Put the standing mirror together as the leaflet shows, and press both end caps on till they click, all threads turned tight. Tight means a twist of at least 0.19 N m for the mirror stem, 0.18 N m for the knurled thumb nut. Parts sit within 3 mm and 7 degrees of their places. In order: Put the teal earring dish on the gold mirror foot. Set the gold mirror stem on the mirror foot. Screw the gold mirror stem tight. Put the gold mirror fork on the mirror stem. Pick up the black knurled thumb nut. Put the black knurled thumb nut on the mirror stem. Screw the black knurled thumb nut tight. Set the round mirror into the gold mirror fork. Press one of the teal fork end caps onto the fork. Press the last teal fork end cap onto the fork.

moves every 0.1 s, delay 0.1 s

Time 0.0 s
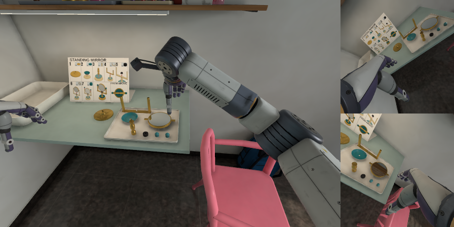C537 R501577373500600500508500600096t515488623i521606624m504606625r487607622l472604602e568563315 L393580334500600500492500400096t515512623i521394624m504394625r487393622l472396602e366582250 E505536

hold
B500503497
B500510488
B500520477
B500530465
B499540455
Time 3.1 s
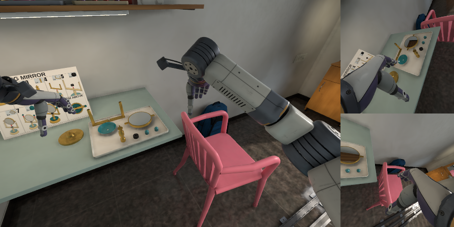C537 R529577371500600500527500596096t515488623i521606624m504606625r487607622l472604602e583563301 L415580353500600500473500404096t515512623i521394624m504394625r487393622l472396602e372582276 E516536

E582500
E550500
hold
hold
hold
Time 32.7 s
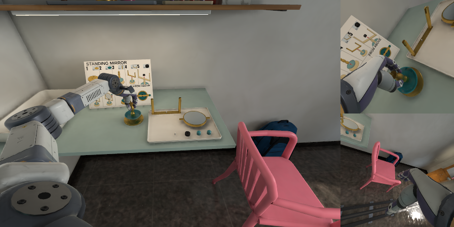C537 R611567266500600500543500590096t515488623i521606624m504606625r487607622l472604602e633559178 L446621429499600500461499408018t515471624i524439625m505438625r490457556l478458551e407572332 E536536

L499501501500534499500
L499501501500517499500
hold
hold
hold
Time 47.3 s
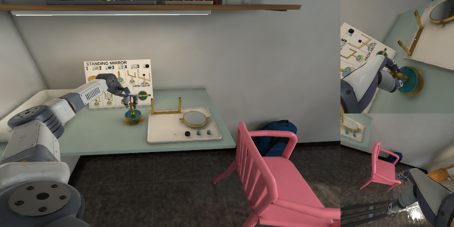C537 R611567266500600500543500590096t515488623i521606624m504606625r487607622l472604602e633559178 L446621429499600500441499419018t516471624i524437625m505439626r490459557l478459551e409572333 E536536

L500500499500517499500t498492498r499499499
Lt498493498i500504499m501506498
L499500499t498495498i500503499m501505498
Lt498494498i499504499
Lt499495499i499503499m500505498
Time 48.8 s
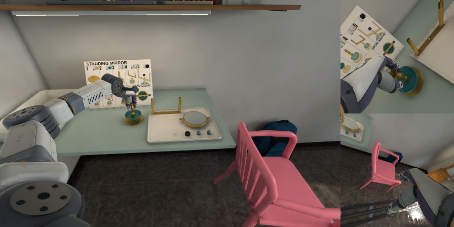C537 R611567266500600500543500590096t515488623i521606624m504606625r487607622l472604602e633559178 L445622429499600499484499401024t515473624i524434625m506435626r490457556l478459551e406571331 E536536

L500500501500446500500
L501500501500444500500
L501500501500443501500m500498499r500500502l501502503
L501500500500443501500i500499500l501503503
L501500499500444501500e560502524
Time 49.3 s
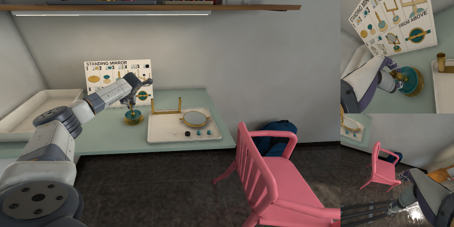C537 R611567266500600500543500590096t515488623i521606624m504606625r487607622l472604602e633559178 L445621430500600500568500427025t515474624i524434625m506434626r490458557l478459552e420577339 E536536

L501500499499453500500t501499500r500500502l500500502
L501500500499462500500
L500500500499468500500
L501500499499474501500r500501501l500499501
L501500498499485501500
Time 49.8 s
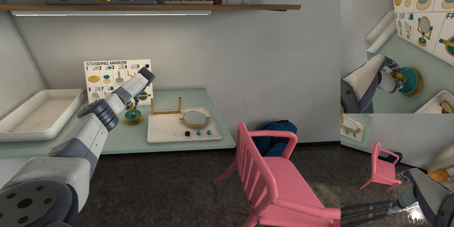C537 R611567266500600500543500590096t515488623i521606624m504606625r487607622l472604602e633559178 L445621430500600500600500495026t515474624i524433625m506432625r490458560l478461555e446575348 E536536

L501500499500494501500r500501501
Lm500501500r500500502l501500501
Lr500501503l501501502
Lt500497500i500503500m500503500r500501504l501501504
L500500500500501500500t500496500i500504500m500505500
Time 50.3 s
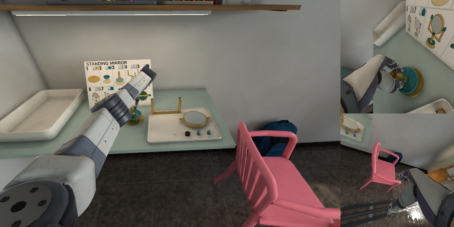C537 R611567266500600500543500590096t515488623i521606624m504606625r487607622l472604602e633559178 L446621429500600500600500509025t515473624i524433625m506433625r490459563l479461557e455572350 E536536

L499500500500501499500t500499500i500504500m500505500r500500502
L499500500500502499500t500501500i500505500m500505500
L500501500500502500500t500501500i500505500m500499500
L500501500500505500500t500498500i499500500m500501500
L501501501500509500500t500493499i499501499m500503499r500500499l500500499
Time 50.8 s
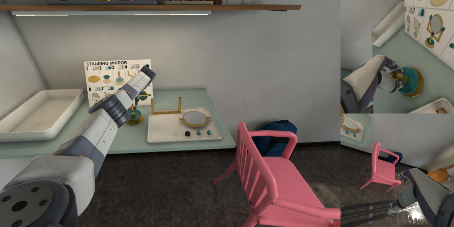C537 R611567266500600500543500590096t515488623i521606624m504606625r487607622l472604602e633559178 L445621429500600500600500506021t515474625i524438626m506438626r490460566l479461560e453573350 E536536

L500501501500519499500t500492498i499502499r500500497l500500497
L500501501500531499500t500492498i500504499l501500497
L499500500500545500500t500492498m500505498r500500497e437507482
L499500500500557500500t500490498i499505499r500500497l501499497
L500501500500563500500t501489497m500506497
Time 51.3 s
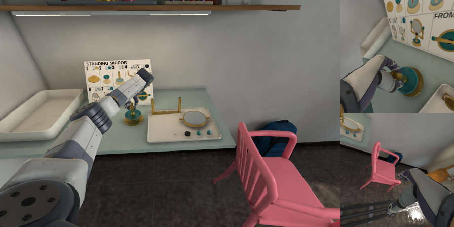C537 R611567266500600500543500590096t515488623i521606624m504606625r487607622l472604602e633559178 L445621430500600500597500475019t515472624i524438625m506438626r490460563l479461557e434578345 E536536

L500500500500564499500t500488497i499504498r500500497l500500498
L500500500500561499500m499505498r500499497l500500498
L500500500500557499500t499489497i499505498l500500498e465483480
L499500500501552499500
L499500500501547499500t499490497r500499498l500499498
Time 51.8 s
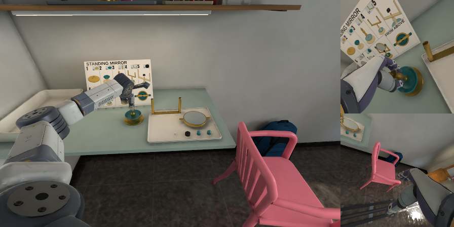C537 R611567266500600500543500590096t515488623i521606624m504606625r487607622l472604602e633559178 L446622429499600499517499401018t516471624i524438625m506438625r490459558l479460553e409573333 E536536

L499500500500544499500
L499500501500543499500
L499500501500543499500r499499499l500499499
L498500501500543499500
L499500501500535499500
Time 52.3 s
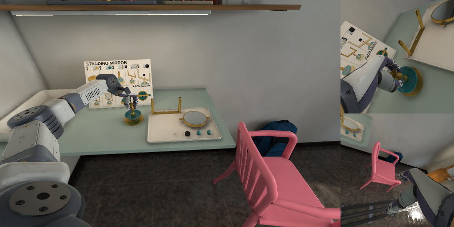C537 R611567266500600500543500590096t515488623i521606624m504606625r487607622l472604602e633559178 L446622429499600499443499418018t516470624i523437625m506438625r490458556l478459551e408573333 E536536

L500500500501520499500t498491498
hold
L499500500t497492498i500505499m501504499
Lt497494498i500504499
Lt498495499i500503499m500503499
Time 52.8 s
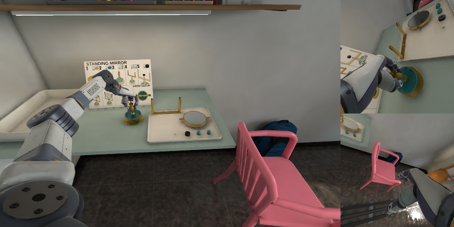C537 R611567266500600500543500590096t515488623i521606624m504606625r487607622l472604602e633559178 L446621429500600501420501441018t515471624i524438625m506438625r490457556l478459551e415575337 E536536

L499500501499498500500t500498499i499501499m499502499
L499500500499495500500t501500500i499499500m499499500
L499500500500486500500t501502500i499497500m500497500
L499500500500476500500t500502500
L500500500500467500500i500499500e477490486
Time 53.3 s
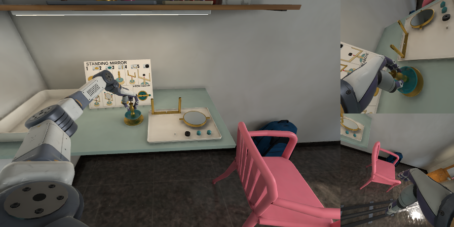C537 R611567266500600500543500590096t515488623i521606624m504606625r487607622l472604602e633559178 L445621429500600500425500434022t515472624i523436625m506436626r490457556l478459551e413574335 E536536

L500500500500462500500t500501500
L501500500500460500500t500499500
L501500500500458500500
L501500500500457500500
L500500500500452500500m500499500r500501502l500501501
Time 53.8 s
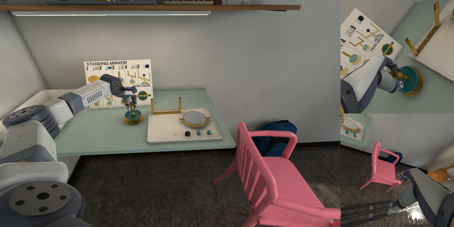C537 R611567266500600500543500590096t515488623i521606624m504606625r487607622l472604602e633559178 L445622429500600499479499402024t515473624i523434625m506435626r490457556l478459551e406571331 E536536

L500500501500448500500l500501502
L501500501500445500500
L501500501500443500500i500499500r500500501
L501500500500442501500r500500501l501500501
L501500500499443501500
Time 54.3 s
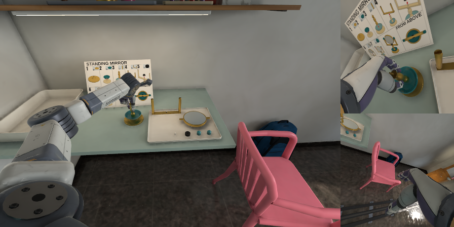C537 R611567266500600500543500590096t515488623i521606624m504606625r487607622l472604602e633559178 L445622430501600500562500422025t515474624i523434625m506434626r490458558l478460553e417576338 E536536

L501500500499449501500t501499500
L501500499499458500500
L500501499499465500500
L500501499499470500500
L501501499499480501500
